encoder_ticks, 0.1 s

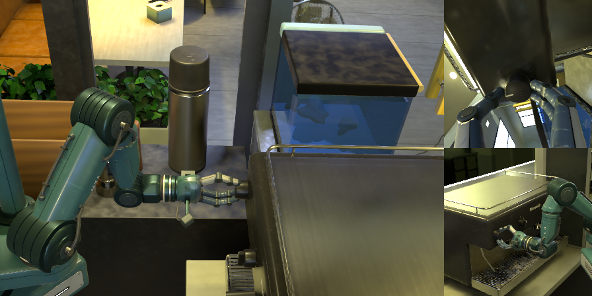R joints -56 -46 39 134 -123 86 9, 251 512 1283, 71 71 0, -18 17 -97, 36, tips 0 -26 122, 10 24 123, -10 24 123. Torso joints 927. Camera 757 -147 2060, -50 60 -62, 74 67 6
1408,1530,2493,3576,647,3032,2151,36,0,-26,122,10,24,123,-10,24,123,927

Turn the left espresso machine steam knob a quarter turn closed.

1383,1495,2470,3634,704,3055,2176,47,0,-33,122,10,32,123,-10,32,123,927
